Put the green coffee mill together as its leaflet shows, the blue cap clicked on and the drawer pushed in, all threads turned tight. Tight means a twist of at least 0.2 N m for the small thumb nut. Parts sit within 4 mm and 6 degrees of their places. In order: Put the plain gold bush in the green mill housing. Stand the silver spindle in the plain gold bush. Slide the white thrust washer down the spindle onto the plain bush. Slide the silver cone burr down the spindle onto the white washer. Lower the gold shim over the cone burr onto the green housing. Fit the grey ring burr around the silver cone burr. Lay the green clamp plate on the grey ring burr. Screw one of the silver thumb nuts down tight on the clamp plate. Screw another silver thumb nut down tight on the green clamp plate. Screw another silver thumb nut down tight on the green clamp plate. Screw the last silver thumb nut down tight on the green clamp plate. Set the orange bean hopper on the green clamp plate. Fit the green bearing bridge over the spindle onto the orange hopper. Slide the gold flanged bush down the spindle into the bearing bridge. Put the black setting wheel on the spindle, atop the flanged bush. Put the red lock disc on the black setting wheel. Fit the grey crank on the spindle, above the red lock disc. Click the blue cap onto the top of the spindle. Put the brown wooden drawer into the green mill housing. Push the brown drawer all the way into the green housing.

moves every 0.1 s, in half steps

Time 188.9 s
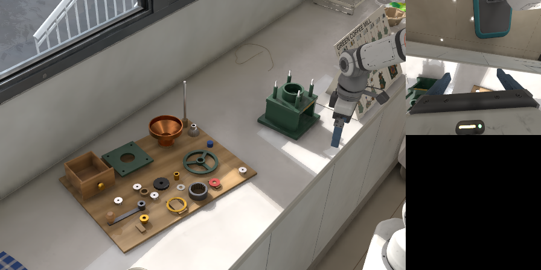C539 R596739550500600500458500409110e623626478

hold
B503500497
B511500488
B521500476
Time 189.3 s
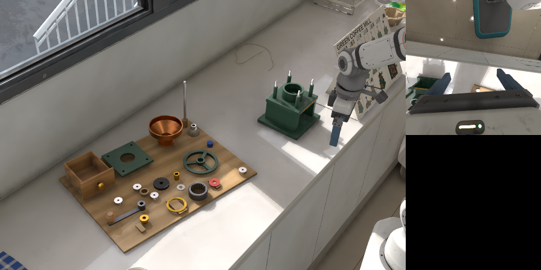C539 R594738551499600501458500409110e621626479

R497502503 B530499461
B538499448
B545498437
R500500503 B548497429
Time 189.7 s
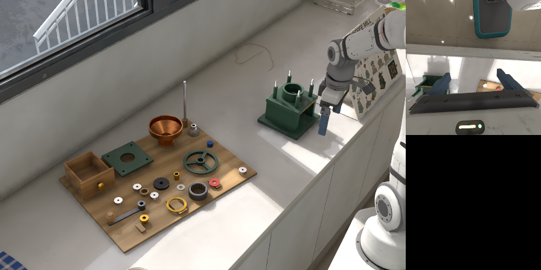C539 R589739564500600500449500414110e610626488

B548497426
B545496426
B540495433
B533494444
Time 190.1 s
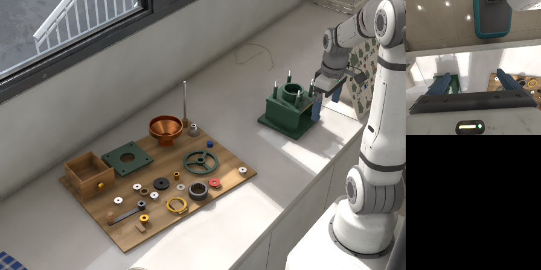C539 R590739578500600500436500423110e599626501

B523494461
B511492482
R501500498
hold
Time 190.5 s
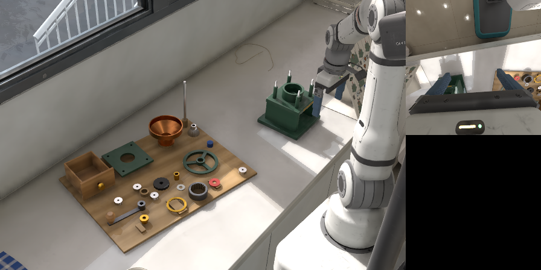C539 R592739581500600500432500427110e596626505

R498500499
hold
hold
R490504497500498500460 B500500500
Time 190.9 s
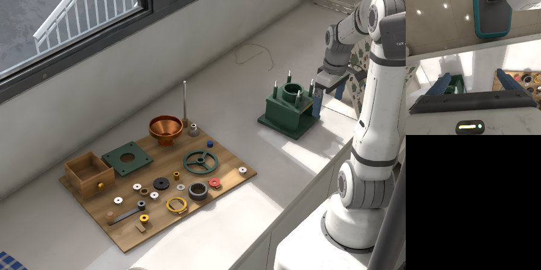C539 R592739581500600500432500426110e596626505

R474510498500496500460
R452518497498492499460
R431524493497490496460
R413532490497488496460
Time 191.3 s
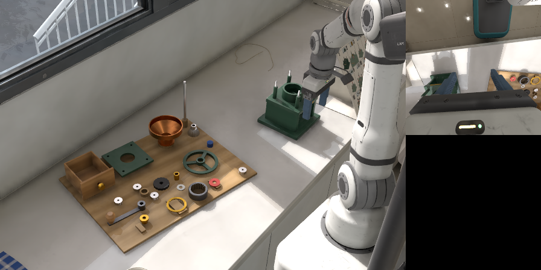C539 R581743580502600499437500423077e593627507

R401536490498486499460
R397538488498484499462
R396538490498484499500
R396536490497484496500
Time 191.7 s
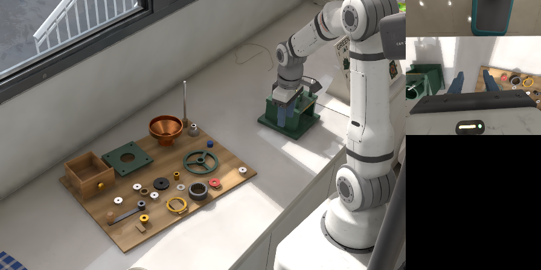C539 R559751578504600498446500416041e585629514

R396538490497484496500
R396538490498484499500
R396538490498484499500
R396536490498484499500
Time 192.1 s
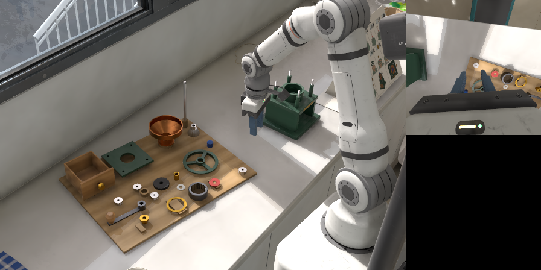C539 R537759576507600497456500410034e573634522

R395538489498484499500
R396538492499484497500
R396538492499484497500
R396538490499484497500
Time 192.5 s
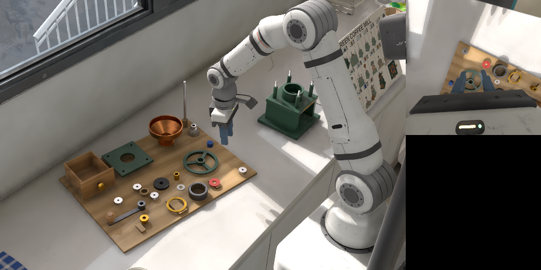C539 R515767574510599497467500406034e558642527

R396538490499484497500
R396538490499484497500
R398540491497484496500
R404550492498484499500
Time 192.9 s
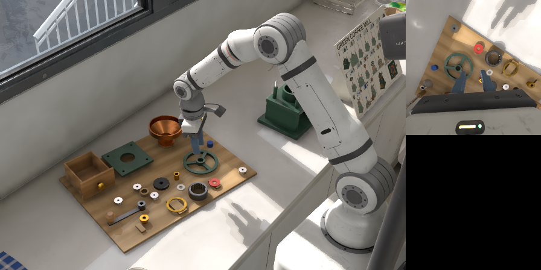C539 R494775571513599497478500402034e542653530

R413560492498488499500
R431564493500492500500
R450562496
R470548497
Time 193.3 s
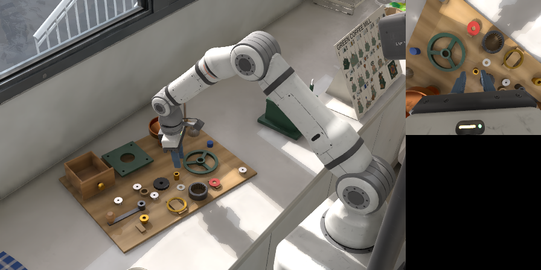C539 R481789570514599497483500401034e530666532

R485532499
R494518499
R496510498
R498504499
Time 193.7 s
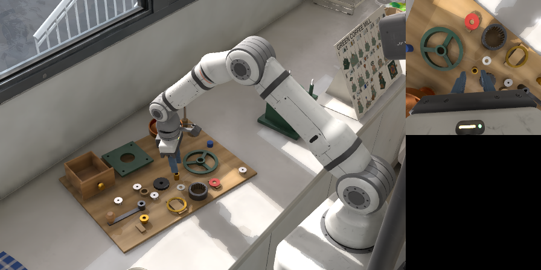C539 R479792570514599498483500401034e527670533

hold
hold
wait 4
R501508498
R502518496
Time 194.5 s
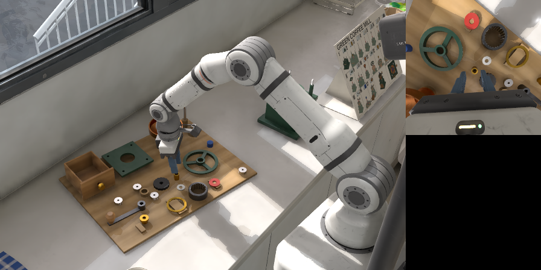C539 R479793570513599498483500401034e527670533

R502528496
R502532496
R502528496
R501518498
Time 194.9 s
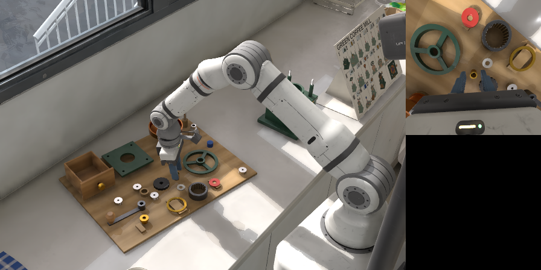C539 R479799569514599498483500401034e525674534

R500510500500502500500
hold
R500502500
hold
R500500500500500500466
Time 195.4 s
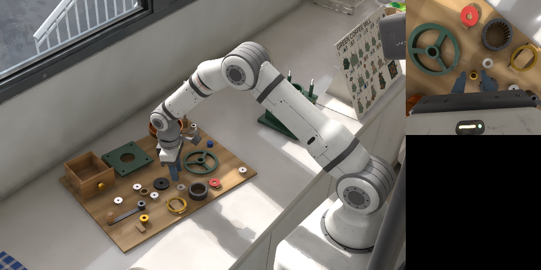C539 R479800569514599497482500402034e524675534

hold
hold
hold
hold
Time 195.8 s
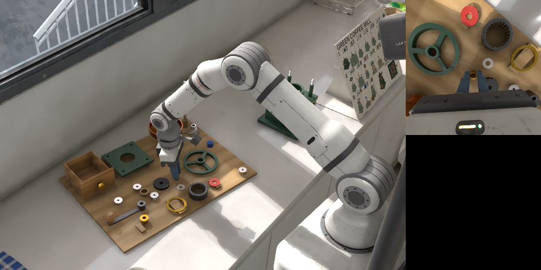C539 R479801569514599497482500402017e524675534

hold
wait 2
R500486500
R502472501
R510448507
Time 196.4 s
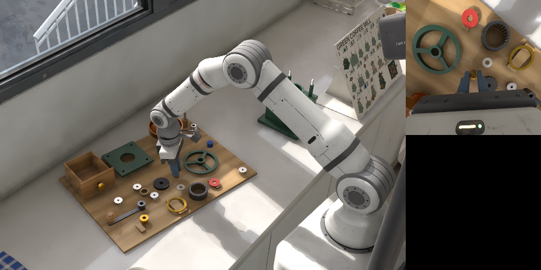C539 R480797569514599497482500402017e525673534

R525432518
R550434538
R571450558
R583460569
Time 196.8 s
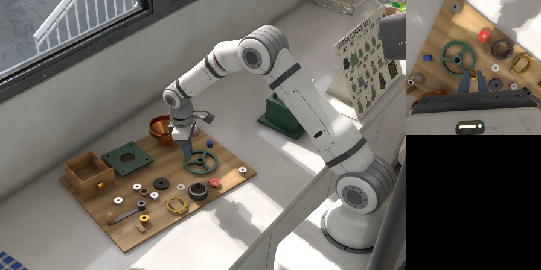C539 R491785579513599497482500402017e534664535

R586464569
R586464569
R584464568
R583464569
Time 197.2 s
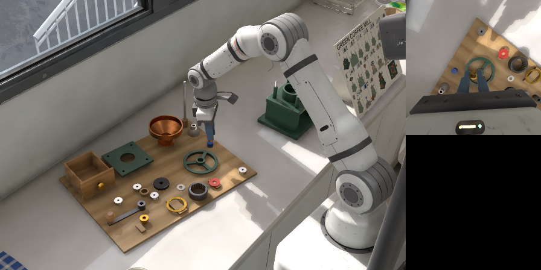C539 R509777593513599497482500402017e546658541

R586464569
R586464569
R586466569
R583466569
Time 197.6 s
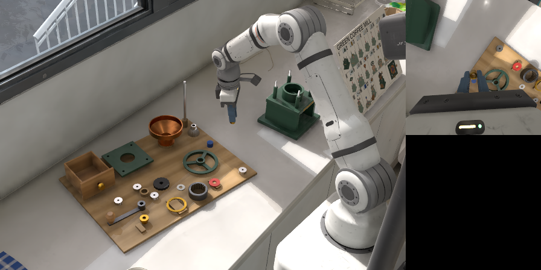C539 R527770608513599497482500402017e557655546

R583464569
R583464569
R586464569
R586466569
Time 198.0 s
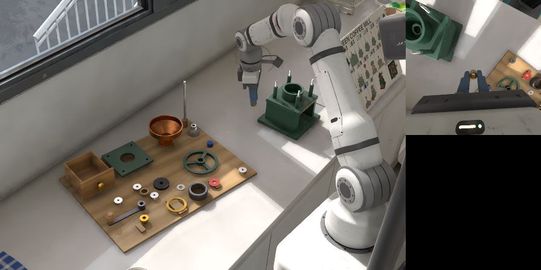C539 R544762622513599497482500402017e567654550

R583466569
R583466569
R585468570
R587480571
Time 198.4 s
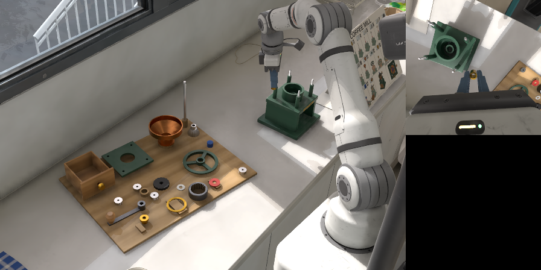C539 R562755637513599498482500402017e575657556

R586498569
R576518561
R561532551
R540532535
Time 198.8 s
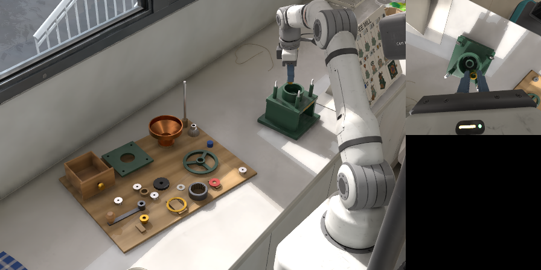C539 R577760649514599497482500402017e583665565

R524524519
R513512509
R507508504
hold
